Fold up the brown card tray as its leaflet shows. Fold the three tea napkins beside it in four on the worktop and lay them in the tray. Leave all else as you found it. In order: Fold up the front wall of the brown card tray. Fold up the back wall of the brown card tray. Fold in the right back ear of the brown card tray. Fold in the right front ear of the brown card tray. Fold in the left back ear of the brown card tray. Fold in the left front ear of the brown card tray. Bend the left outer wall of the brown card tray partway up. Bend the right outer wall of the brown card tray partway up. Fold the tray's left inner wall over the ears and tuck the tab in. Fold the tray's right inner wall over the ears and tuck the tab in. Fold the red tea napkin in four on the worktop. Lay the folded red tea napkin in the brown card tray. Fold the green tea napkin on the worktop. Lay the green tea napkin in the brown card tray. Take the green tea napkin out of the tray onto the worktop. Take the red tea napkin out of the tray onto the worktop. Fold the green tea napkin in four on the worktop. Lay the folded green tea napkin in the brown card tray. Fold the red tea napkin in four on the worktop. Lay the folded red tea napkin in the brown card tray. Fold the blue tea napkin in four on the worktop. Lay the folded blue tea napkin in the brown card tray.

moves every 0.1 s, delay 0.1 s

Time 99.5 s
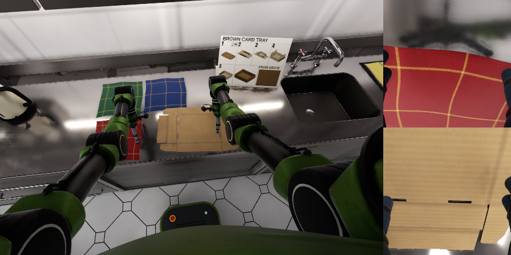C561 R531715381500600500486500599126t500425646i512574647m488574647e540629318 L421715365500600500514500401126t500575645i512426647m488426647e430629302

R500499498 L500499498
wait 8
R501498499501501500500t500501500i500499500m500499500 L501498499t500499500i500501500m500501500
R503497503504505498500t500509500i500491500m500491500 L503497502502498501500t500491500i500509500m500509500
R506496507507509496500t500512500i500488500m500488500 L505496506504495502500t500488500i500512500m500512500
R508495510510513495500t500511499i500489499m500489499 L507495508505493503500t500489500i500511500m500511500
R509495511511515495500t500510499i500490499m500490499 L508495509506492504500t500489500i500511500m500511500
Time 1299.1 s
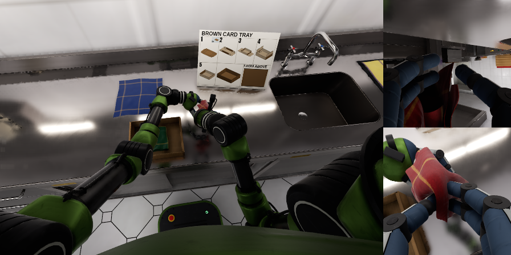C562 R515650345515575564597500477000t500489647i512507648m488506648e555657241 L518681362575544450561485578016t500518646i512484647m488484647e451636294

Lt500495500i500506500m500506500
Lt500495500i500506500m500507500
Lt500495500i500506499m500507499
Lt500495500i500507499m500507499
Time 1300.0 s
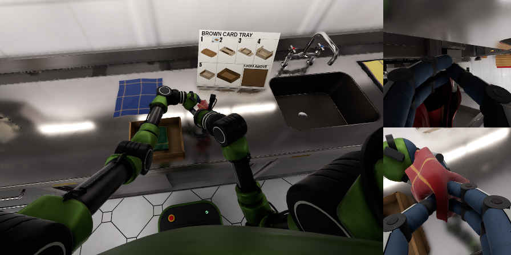C562 R515650345515575564597500477000t500489647i512507648m488506648e555657241 L518681362575544450561485578000t500508647i512497647m488495648e451636294

Lt500487493i500510495m500513494
Lt500484491i500512494m500516493
Lm500515493
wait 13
L498496501502499499500
L496492503503499499500
L493489505504498499500
L492486506505498498500
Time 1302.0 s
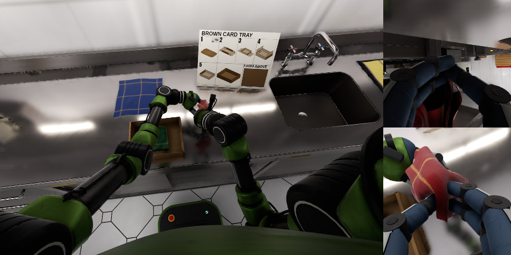C562 R515650345515575564597500477000t500489647i512507648m488506648e555657241 L518681362575544451561484578000t500506646i512500646m488495648e451636294

L490485508506497498500
L489483509507497498500
L488481511507497497500
L487479511508497497500
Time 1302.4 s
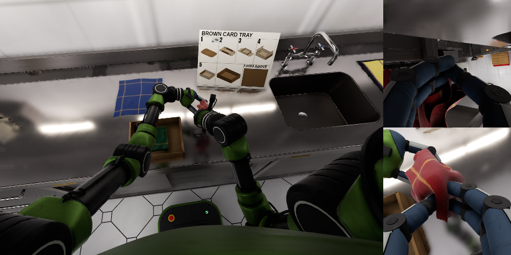C562 R515650345515575564597500477000t500489647i512507648m488506648e555657241 L515676365577545455558478578000t500506646i512500646m488495648e449638292

L487479511508497497500
L488480510508497497500
L489482510507497498500
L490484509506498498500
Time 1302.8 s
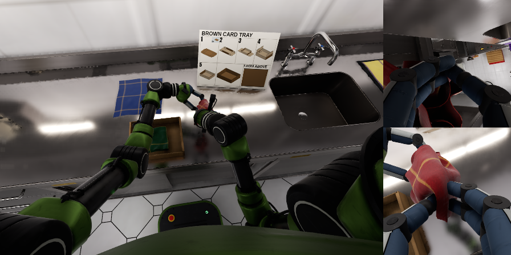C562 R515650345515575564597500477000t500489647i512507648m488506648e555657241 L512670369580546462555470578000t500506646i512500646m488495648e447639291

L491486508505498498500
L493487506504498498500
L495491504
hold
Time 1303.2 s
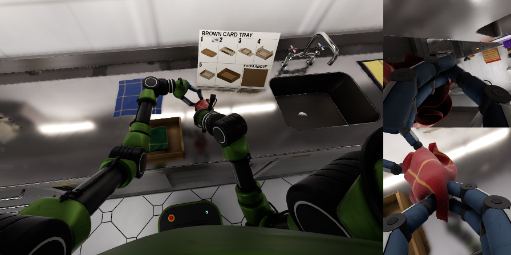C562 R515650345515575564597500477000t500489647i512507648m488506648e555657241 L509666372582547466552464577000t500506646i512500646m488495648e446639291

L499498500501500500500
hold
hold
hold
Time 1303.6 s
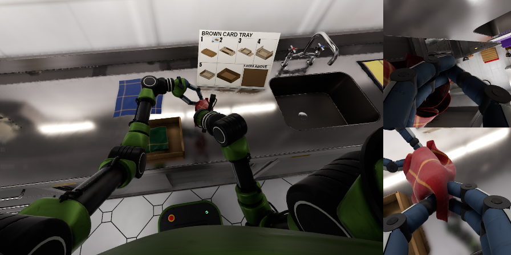C562 R515650345515575564597500477000t500489647i512507648m488506648e555657241 L508665373582547468552463577000t500506646i512500646m488495648e446639291

hold
hold
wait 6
Ri500490495
R500500499t500507496i500497497m500496497 L500498498
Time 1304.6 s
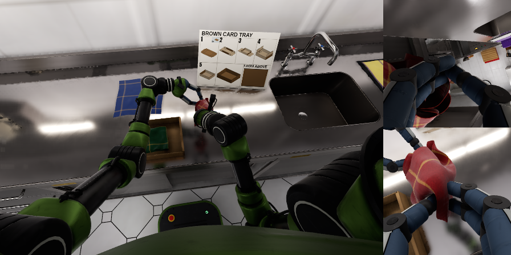C562 R515650345515575564597500477000t500489647i512507648m488506648e555657241 L508665373582547468552463577000t500506646i512500646m488495648e446639291

R500500500500500501500t500493499i500511499m500511499 L500497498
Rt500483499i500520499m500520499
R500500500t500481500i500520500m500521500 L499496499
R500500500501499501500i500513500m500514500 L499496499
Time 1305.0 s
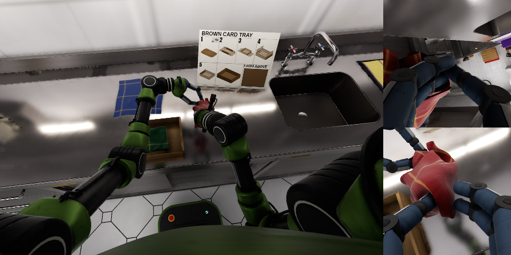C562 R515650345515576564597501477023t500479646i512520647m488519647e555657241 L508664373582547468552463577000t500506646i512500646m488495648e446639291

Rt500495500i500505500 L499495499
R500500499501499502500 L500494499
R501500499 L500494498
L500493498
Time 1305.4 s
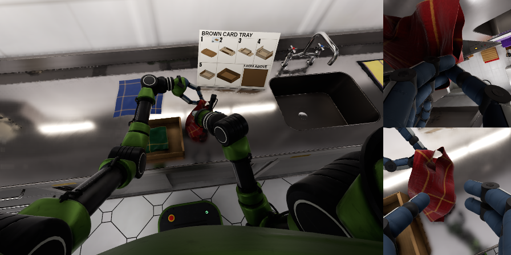C562 R515651345513575564597502478040t500471646i512528647m488528647e555657240 L508663373582547468552463577000t500506646i512500646m488495648e446639291

R501499500500499502500 L500492498
R501499500 L500491499
R501499500500499502500 L500490499
R502500499500499502500 L500489499501500500500
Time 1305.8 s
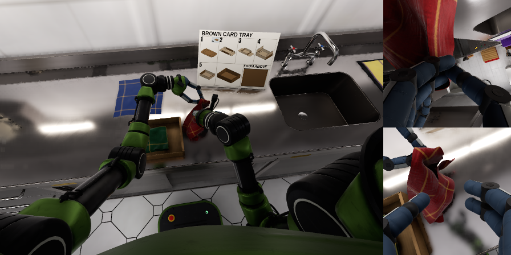C562 R515651346511575565598504478040t500471646i512528647m488528647e555657240 L508661373582547468552463577000t500506646i512500646m488495648e446639291

R503500498501498505500 L499487498506500501500
R506499498501497507500 L499485497511500503500
R509498498502496510500 L498483496516500504500
R513497497502496512500 L497480496518500505500
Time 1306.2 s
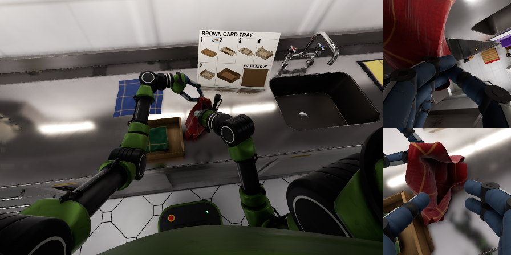C562 R516651346506576565598509481040t500471646i512528647m488529647e555656237 L508657372581550471552459574000t500506646i512500646m488495648e446640290

R518497497502496513500 L496477496520500505500
R521496497502496513500 L495475496521499505500
R524496497502495513500 L495473495521499505500
R526496497502495513500 L495472495521499506500
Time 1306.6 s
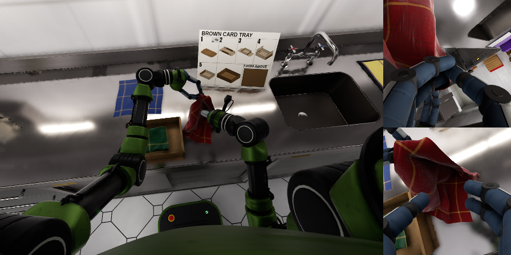C562 R521650345493574567596523485040t500471646i512528647m488529647e553655232 L507651372578560483555447564000t500506646i512500646m488495648e445642286

R528496498502495513500 L495470495521500506500
R529496499502495513500 L496469495521500506500
R528497499502495513500 L496469494521500505500
R527498500501495513500 L497470494520499504500
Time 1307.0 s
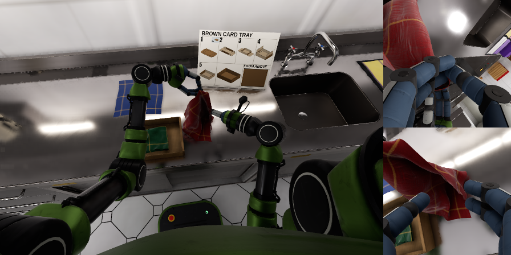C562 R530649345478571567593536491040t500471646i512528647m488529647e548655229 L505642371574567498558437551000t500506646i512500646m488495648e445645283

R526499501500495514500 L498471494519497503500
R525500503499494515500 L499471493517496502500
R524502503498494515500 L499471493516496501500
R523503504497493515500 L499472493516496501500
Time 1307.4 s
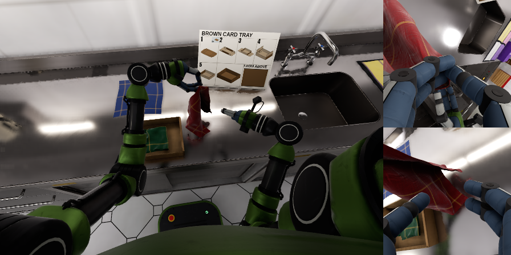C562 R538649346464566566586550497040t500471646i512528647m488529647e544656234 L504633370572568514559430540000t500506646i512500646m488495648e446646279

R522505504497493515500 L499473492515496500500
R522505505497493514500 L499473492515496500500
R521506505498494513500 L499473492514496500500
R520506505498494513500 L500474491513496500500
